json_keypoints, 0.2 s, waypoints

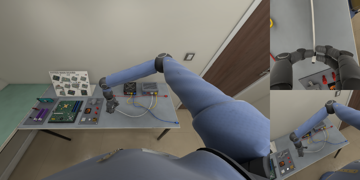R 571 212 863, -1 1 -100, -88 48 2, 2, tips 0 -14 158, 15 10 160, -15 13 160. Base. Camera 135 -2 1698, 63 -1 -77, -1 -100 0
{"arm": {"points": [572.3, 211.8, 982.5, 580.5, 207.1, 862.3, 560.7, 217.8, 862.7], "thumb": [0.0, -13.7, 157.8], "index": [15.2, 9.9, 159.7], "middle": [-15.2, 12.6, 160.4]}, "base": [0.0, 0.0, 0.000]}

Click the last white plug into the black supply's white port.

{"arm": {"points": [608.2, 188.3, 987.5, 614.6, 181.7, 867.4, 600.4, 195.8, 867.5], "thumb": [0.0, -6.2, 153.8], "index": [15.2, 4.7, 156.9], "middle": [-15.2, 4.1, 156.4]}}
